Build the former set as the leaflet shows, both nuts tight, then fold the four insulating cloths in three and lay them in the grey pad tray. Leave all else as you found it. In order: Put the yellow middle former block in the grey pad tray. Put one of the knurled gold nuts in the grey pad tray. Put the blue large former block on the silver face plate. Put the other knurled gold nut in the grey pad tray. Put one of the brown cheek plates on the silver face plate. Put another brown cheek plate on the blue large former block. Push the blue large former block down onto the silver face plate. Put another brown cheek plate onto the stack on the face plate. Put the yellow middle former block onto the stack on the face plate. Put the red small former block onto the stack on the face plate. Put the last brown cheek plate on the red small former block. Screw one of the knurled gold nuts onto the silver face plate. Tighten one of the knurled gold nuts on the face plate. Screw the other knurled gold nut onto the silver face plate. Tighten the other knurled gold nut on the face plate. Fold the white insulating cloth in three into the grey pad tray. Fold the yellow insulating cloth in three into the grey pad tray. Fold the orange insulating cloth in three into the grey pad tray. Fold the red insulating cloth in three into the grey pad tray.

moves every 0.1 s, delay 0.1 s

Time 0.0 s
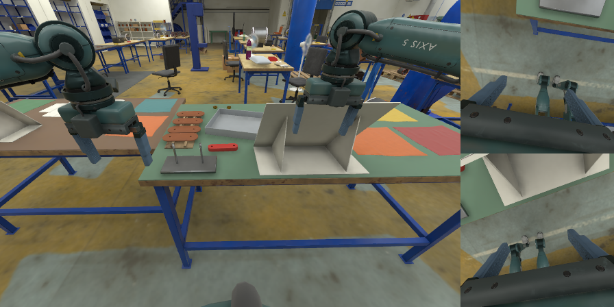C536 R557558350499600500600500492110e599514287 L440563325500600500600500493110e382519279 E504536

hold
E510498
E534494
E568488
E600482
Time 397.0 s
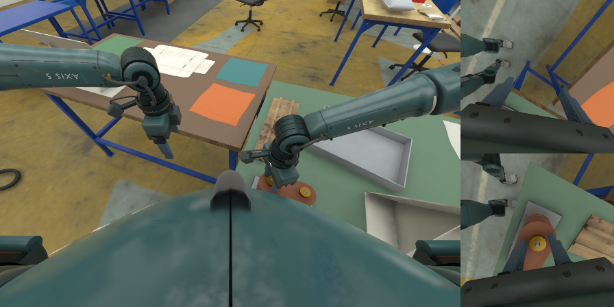C555 R530621307500600500473500596042e597531302 L458600327500600500497500600086e393527295 E500555

R500500500500459500500e496491502
R499500500500451500500
R499500501501449500500
R500500500501448500500e495492502
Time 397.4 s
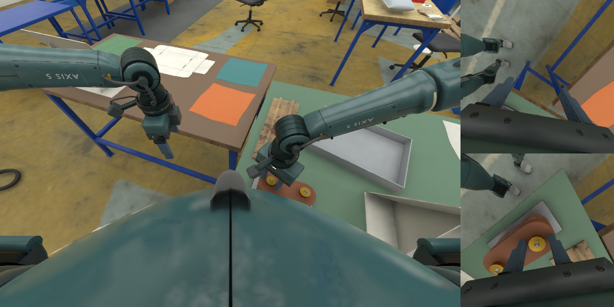C555 R530622307499600499423500564042e596529303 L458600327500600500497500600086e393527296 E500555

R500499500500448500500
R500500500500448500500
R500500500500449500500e502504499
R500500500501449500500
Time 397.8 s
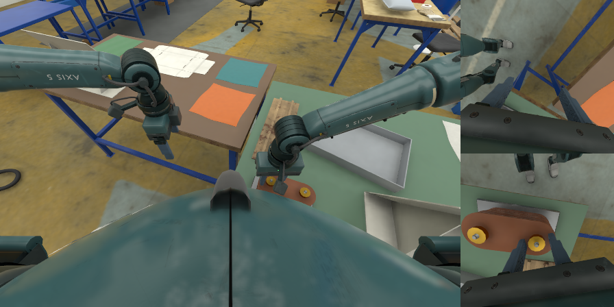C555 R530622307499600500400499499042e594527303 L458601327500600500497500600086e393527296 E500555

R500500500501448500500
R500500500500449500500
R500500500500449500500e500500500
R500500500500449500500e503505499
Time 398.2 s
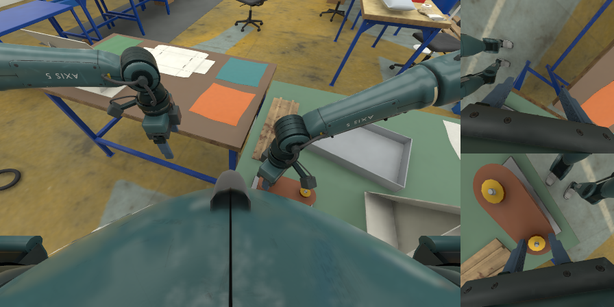C555 R530622307500600500437500422042e594527303 L458600327500600500497500600086e393527295 E500555

R500500500500449500500
R500500500500449500500
R500500500500448500500
R500500500500448500500e501502500
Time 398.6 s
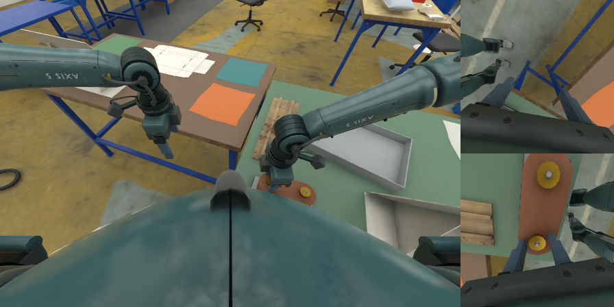C555 R530622307500600500509500400042e594527303 L458600327500600500497500600086e393527295 E500555

R500500500501448500500
R500500500501449500500
R500500500500448500500
R500500500500449500500e502502499
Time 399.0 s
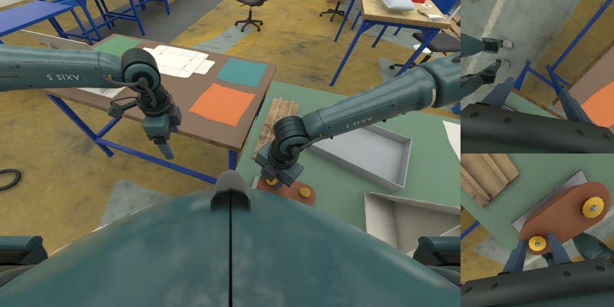C555 R530622307500600500577500436042e594527303 L458600327500600500497500600086e393527296 E500555

R500500500500448500500e505507498
R500500500500448500500
R500500500500449500500
R500500500500449500500
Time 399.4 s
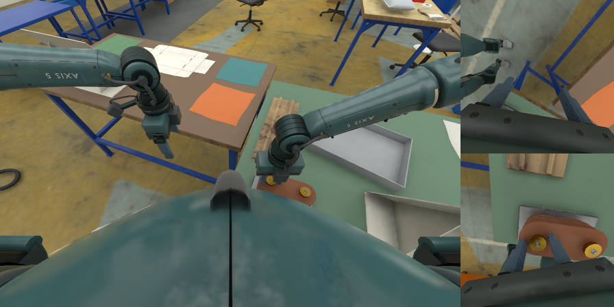C555 R530621307499600500600501510042e595528303 L458600327500600500497500600086e393527295 E500555

R500500500500448500500e500501500
R500500500501448500500
R500500500501453500500
R500500500500470500500
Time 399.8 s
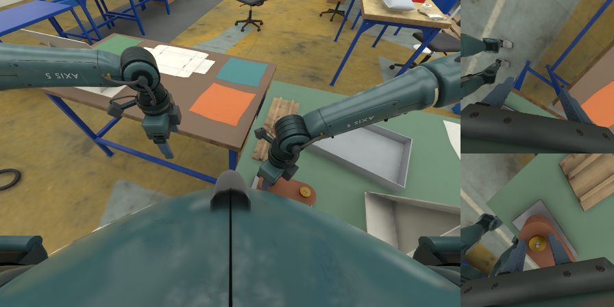C555 R530622307499600500571500571042e595527303 L458600327500600500497500600086e393527295 E500555

hold
hold
hold
R500500500500500500460
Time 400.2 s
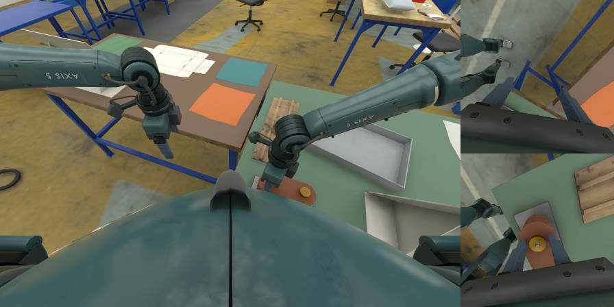C555 R530622307499600500549501587042e594526303 L458600327500600500497500600086e393527295 E500555

R500500500500500500460
R500500500500500500463
hold
hold
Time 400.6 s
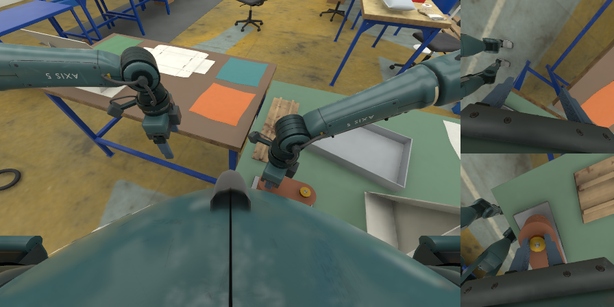C555 R530622307499600500549500587027e594526303 L458600327500600500497500600086e393527295 E500555

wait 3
R500500500500520500500
R500500500500539500500
R500500500500545500500
R500500500499545500500
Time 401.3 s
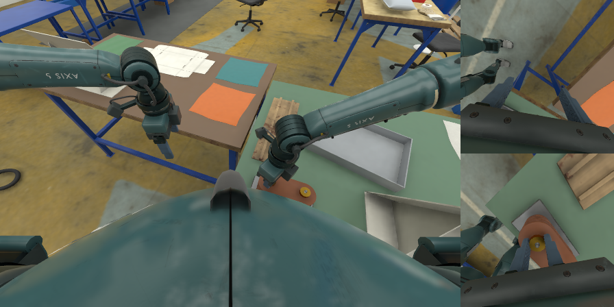C555 R530622307499600500578500563027e595528303 L458600327500600500497500600086e393527295 E500555

R500500500499546500500
R500500500499545500500e503504499
R500500499500546500500
R500499499500546500500
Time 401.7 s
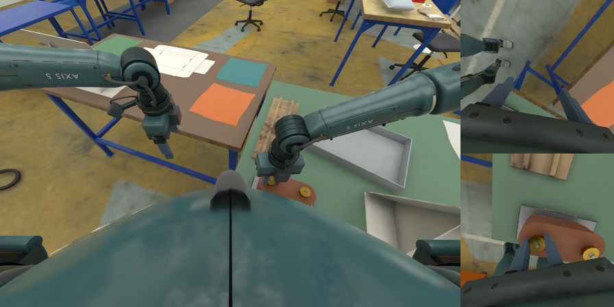C555 R530622307500600500600500507027e597531302 L458600327500600500497500600086e393527295 E500555

R500499500499546500500
R499499500499546500500e502505499
R499499500500546500500
R499499500500546500500
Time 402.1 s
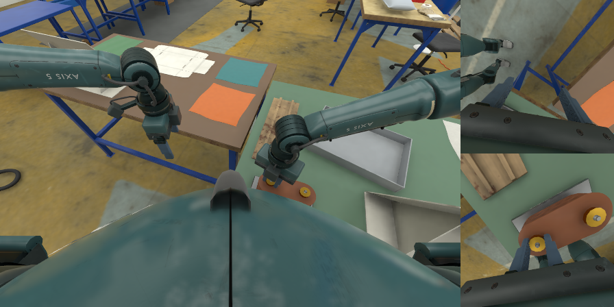C555 R530622307500600500575500434027e598534302 L458600327500600500497500600086e393527296 E500555

R499499500500546500500e503505499
R499499500500546500500
R499499500500545500500
R499499500500546500500
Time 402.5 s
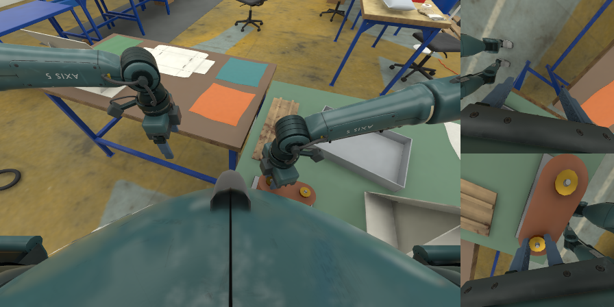C555 R530622307500600500524500403027e599537301 L458600327500600500497500600086e393527295 E500555

R499499500500546501500e503504498
R499499500500546501500
R499499500500546500500
R499499501500546500500
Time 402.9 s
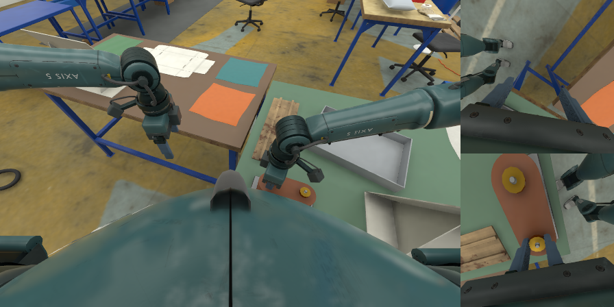C555 R530622307500600500456500410027e601539300 L458600327500600500497500600086e393527295 E500555

R499499501500546500500e503506498
R499499501500543500500
R500499501500528500500
hold
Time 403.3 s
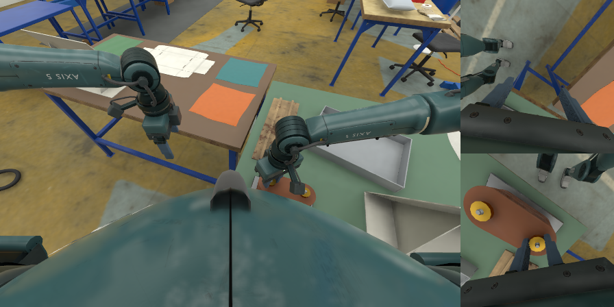C555 R530622307500600500410500457027e601543299 L458600327500600500497500600086e393527295 E500555

hold
hold
R500499501500513500500
R500499501500525500500e502501499
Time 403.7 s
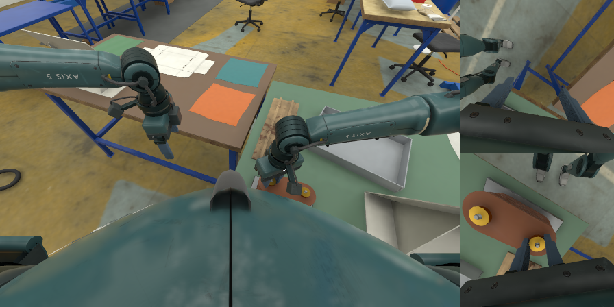C555 R530622307500600500406500467027e602544299 L458600327500600500497500600086e393527296 E500555

R500499501500529500500
R500499501500527500500
R500499501500517500500
R500499501501507500500
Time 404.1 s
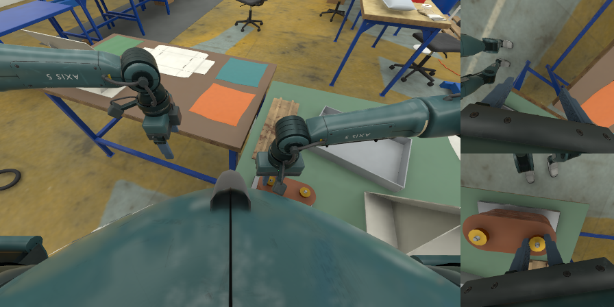C555 R530622307500600499400500505027e602545298 L458600327500600500497500600086e393527296 E500555

hold
hold
R500499501500514500500
R500499501500526500500
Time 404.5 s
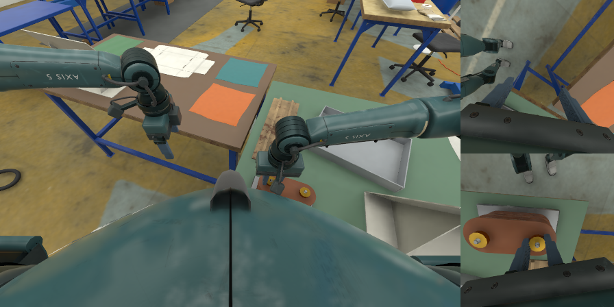C555 R530622307500600500400500510027e602545298 L458600327500600500497500600086e393527296 E500555

R500499501500529500500e501503499
R500499501500528500500
R500499501500518500500
hold
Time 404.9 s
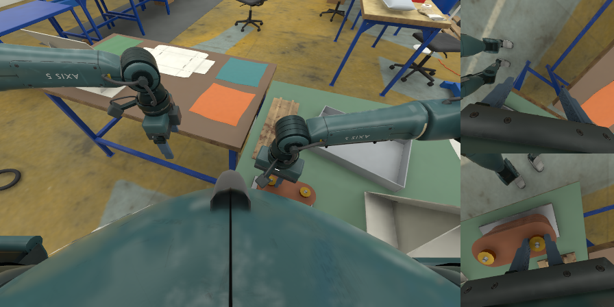C555 R530622307500600500411500546027e603547298 L458600327500600500497500600086e393527296 E500555

R500499500500503500500
hold
hold
R500499500500516500500
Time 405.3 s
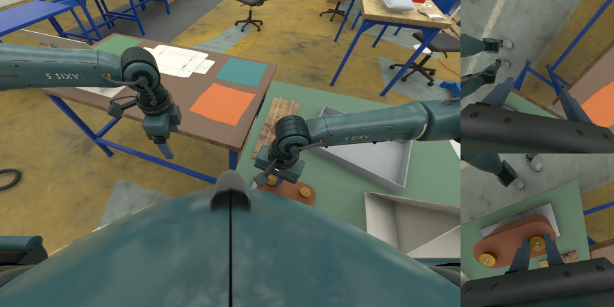C555 R530622307500600500412500548027e603547297 L458600327500600500497500600086e393527295 E500555

R500499500500527500500
R500499500500520500500
Re500496501
hold
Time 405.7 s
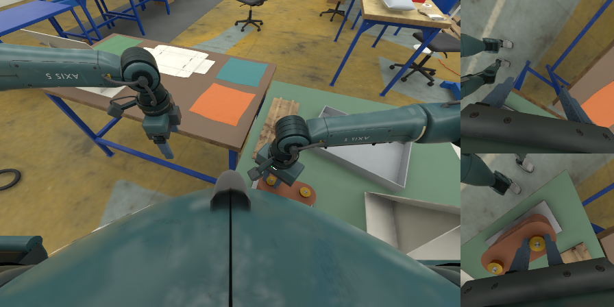C555 R530622307500600500426500567027e603549297 L458600327500600500497500600086e393527295 E500555

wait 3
R500498500
hold
hold
R500498500500516500500
R500498500500527500500
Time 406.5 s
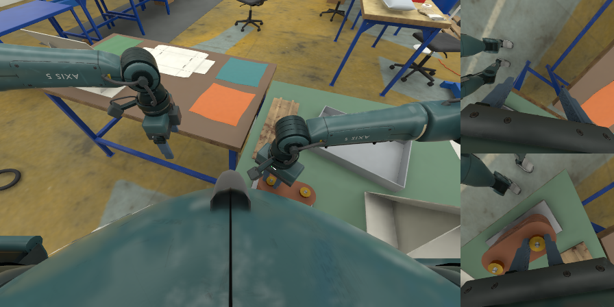C555 R530622307500600500426500568027e603548297 L458600327500600500497500600086e393527295 E500555

R500498500500520500500
R500498500500509500500
hold
hold
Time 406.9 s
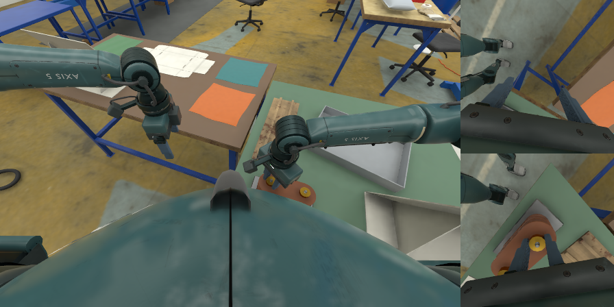C555 R530622307500600500445500583028e603549297 L458600327500600500497500600086e393527295 E500555

hold
R500498500500513500500
R500498500500523500500
R500499500500517500500
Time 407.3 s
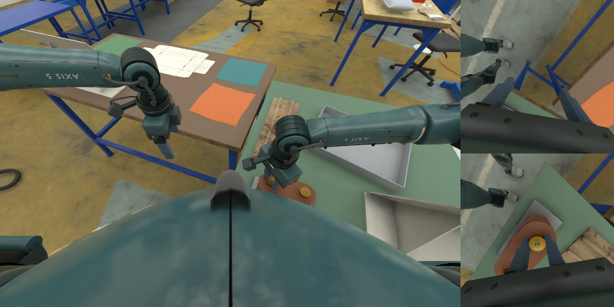C555 R530622307500600500456500590029e603550297 L458600327500600500497500600086e393527295 E500555

R500499500500507500500
hold
hold
R500499500500500500521
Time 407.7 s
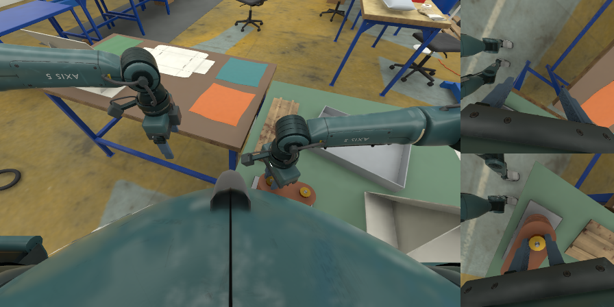C555 R530622307500600500465500594029e603550296 L458600327500600500497500600086e393527295 E500555

hold
hold
hold
hold
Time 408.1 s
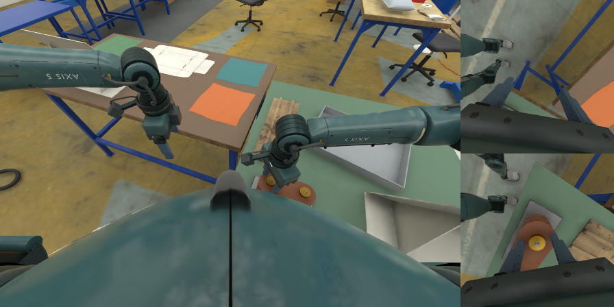C555 R530621307500600500465500594050e603550296 L458600327500600500497500600086e393527295 E500555

hold
hold
hold
R500501500
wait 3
R500490500 L499498499500500500464
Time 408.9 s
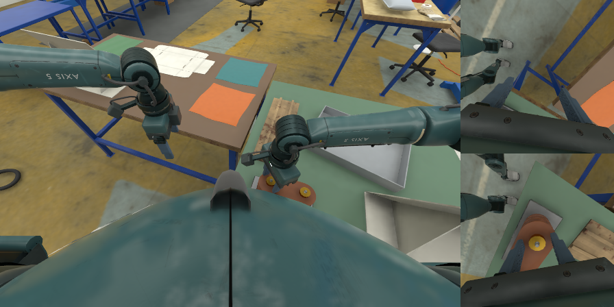C555 R530622307500600500465500594050e603550296 L458600327500600500497500600086e393527295 E500555

R501479500 L498497498
R502475500501496500500 L498495497
R503476500501491500500 L497494496
R504481500500486500500e503486499 L497494496
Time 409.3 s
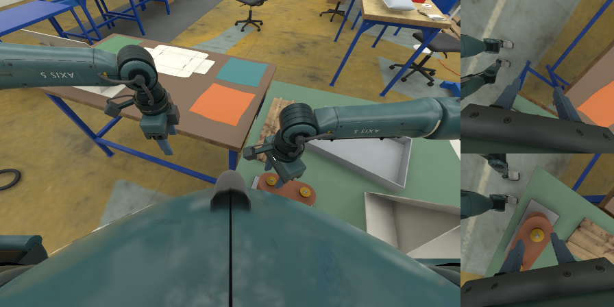C555 R531613307500600501461499592050e605547296 L458598326500600500497500600057e392527295 E500555

R504486500500483500500e505487498 L497495496
R505489500500483500500 L497495496
R505490501500482500500 L497494496
R505490501500482499500 L497494496500501500500
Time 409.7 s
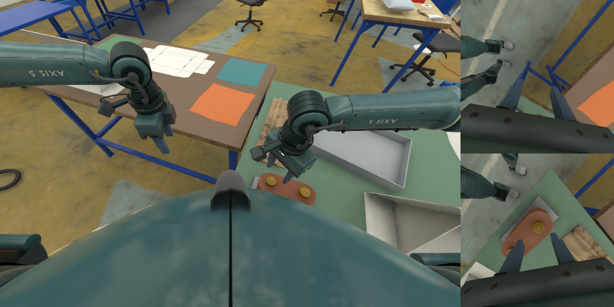C555 R533607307499600501439499579050e607542295 L456596324500600500497500600050e390526293 E500555

R505490500500482499500 L497494496
R505490500500482500500 L497494496
R505490500500482500500 L497494496
R505490501500482500500 L497494496
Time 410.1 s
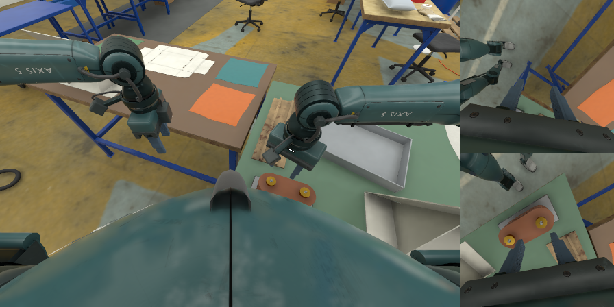C555 R535603307500600501420499559050e609539293 L455594323500600500498500600050e389525291 E500555

R505490501500482500500 L497494496
R505490500500482500500 L498494496
R505490500500483500500 L498494496
R506489500500482500500 L497494496
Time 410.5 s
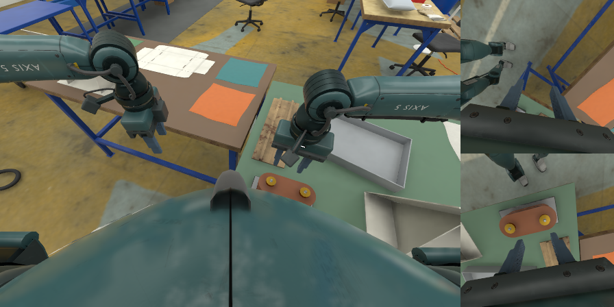C555 R537598307499600501406499535050e611537292 L454591321500600500498500600050e387524289 E500555

R505490501500482499500 L496495496
R505490500500482499500 L497495496
R505490500500482500500e504491495 L497494496
R505491500500482500500 L497494496500501501500e497496496
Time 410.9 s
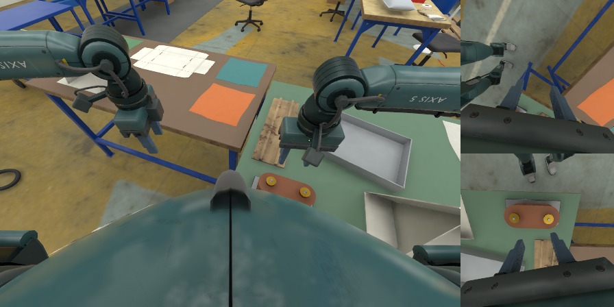C555 R540593307500600501400500508050e613535290 L452588319500600500498500600050e385523287 E500555

R506492501500483500500 L497494496e499492497
R506492501500483500500 L497494496e497495496
R506493500500482500500 L497495496
R505492500500482500500 L497495496
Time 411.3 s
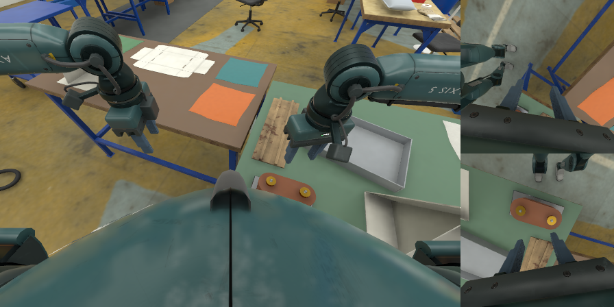C555 R542589308499600501402500480050e615531287 L451585317499600500499500600050e384521286 E500555

R505493500500482499500 L497494496
R506493501500482499500 L497494496
R506492501500482500500 L497494496
R506492501500482500500 L497494496
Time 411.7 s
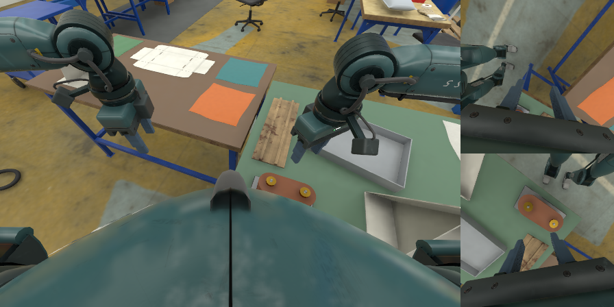C555 R545586308500600501411500454050e617530285 L450583316499600500499500600050e383521284 E500555

R506492500500482500500 L497494496
R506493500500482500500 L497494496
R505493500500482500500 L497494496
R505493501500482500500 L497495496500501500500
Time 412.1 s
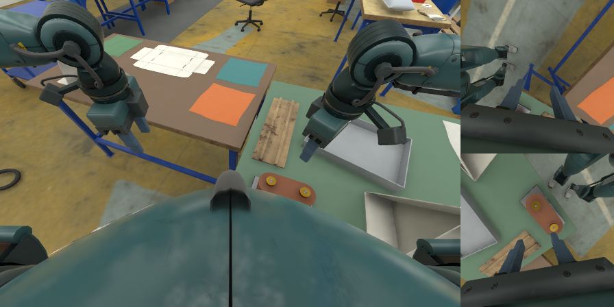C555 R547583308499600501427500431050e619530283 L448580314499600500499500600050e381520282 E500555

R506492501500483499500 L497495496
R506492500500483499500 L497494496
R505493500500482500500 L498494496
R505493500500482500500 L498494496
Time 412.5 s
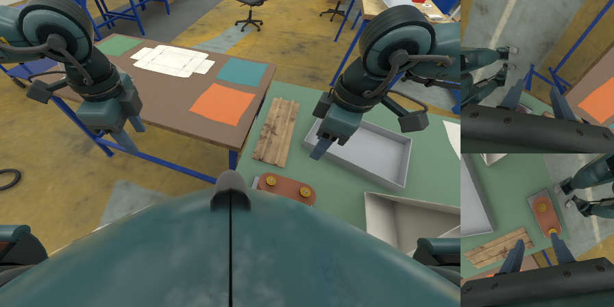C555 R550579308500600501449500414050e620529281 L447578312499600500499500600050e380520280 E500555

R506492501500482500500 L497494496
R506492501500482500500 L497494496
R506493500500482500500 L497494496
R506493500500482499500 L497494496
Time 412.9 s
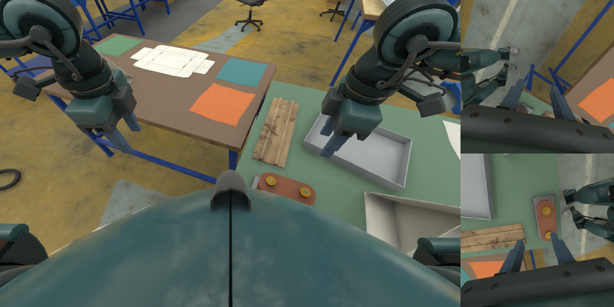C555 R552576308499600501474500403050e621529279 L446575310499600500499500600050e379519278 E500555

R505493500500483499500 L497495496
R504494501500487500500 L498496497
R503496501500491500500 L498497498
R502498500500495500500
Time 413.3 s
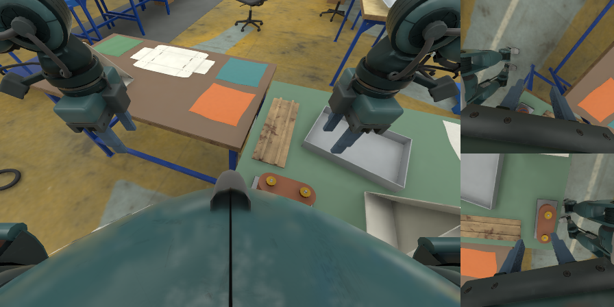C555 R554573309500600501497501400050e622529277 L445573309499600500500500600050e378519276 E500555

hold
hold
hold
E507498
E528493
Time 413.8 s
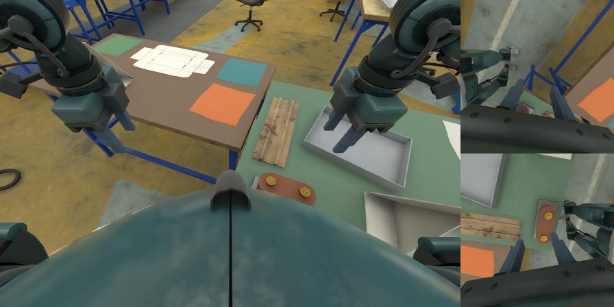C555 R555573308500600501500501400050e623529276 L445573309499600500500500600050e378519276 E500555

E560485
E593477
E620470
E635466
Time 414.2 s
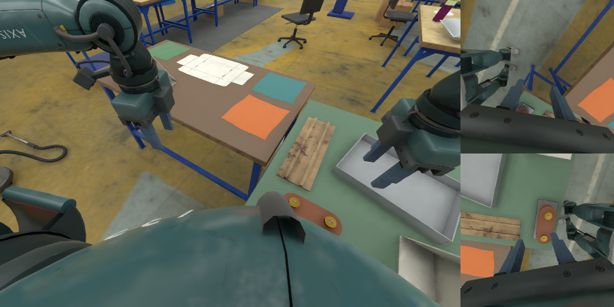C551 R574574290500600501473501404050e630530240 L468574320499600500527500596050e394521306 E516551

E638465
E628468
E605474
E571482
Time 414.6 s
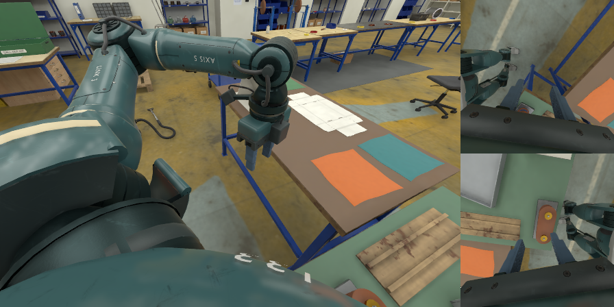C543 R594577237500600501424501435050e615533165 L523577321500600501575500566050e454524350 E549543

hold
hold
hold
hold
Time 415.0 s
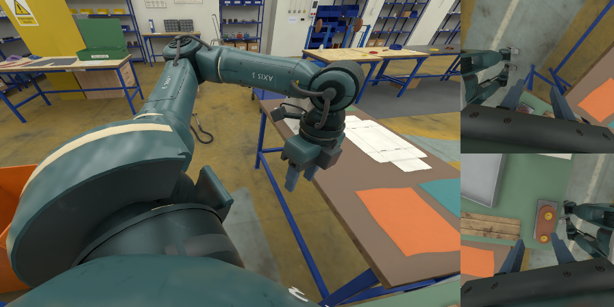C540 R594578219500600501414501450050e601534145 L539578315500600501586500551050e477525356 E560540

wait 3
E492502
E471508
E440515
E407523
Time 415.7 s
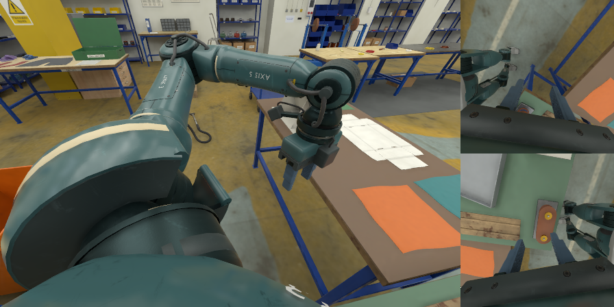C541 R595578223500600501415501447050e604534148 L536578316500600501584500554050e472524355 E558541

E380530
E364534
E362535
E372532
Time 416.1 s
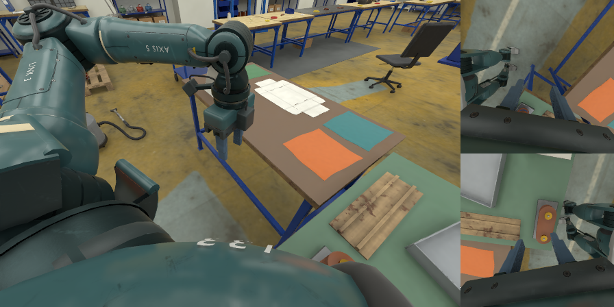C546 R589576260500600501442501419050e626532195 L500576324500600501558500582050e426522336 E536546

E396526
E429518
hold
hold
